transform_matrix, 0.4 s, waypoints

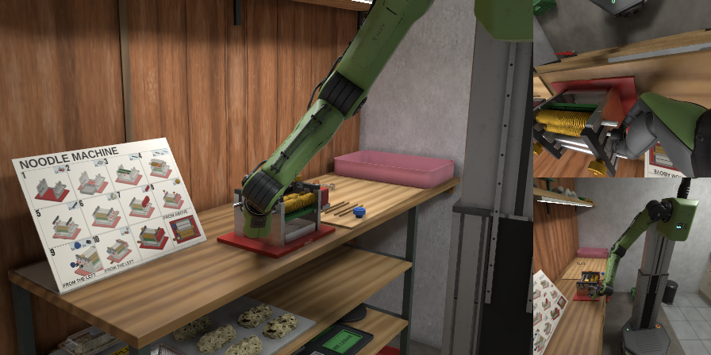R 49 -569 105, -77 -64 2, 0 -3 -100, 6, tips 14 32 124, 16 61 125, 7 45 63, -10 43 56. Base. Camera 1088 110 469, -83 -52 -22, -53 85 0
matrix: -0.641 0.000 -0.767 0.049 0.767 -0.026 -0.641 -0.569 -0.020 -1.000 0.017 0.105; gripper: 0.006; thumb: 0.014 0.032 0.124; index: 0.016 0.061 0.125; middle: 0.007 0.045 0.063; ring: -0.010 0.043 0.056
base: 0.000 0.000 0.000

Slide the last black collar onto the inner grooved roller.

matrix: -0.640 -0.003 -0.768 0.044 0.768 -0.031 -0.640 -0.567 -0.022 -1.000 0.022 0.105; gripper: 0.000; thumb: 0.018 0.047 0.119; index: 0.018 0.045 0.119; middle: 0.007 0.045 0.062
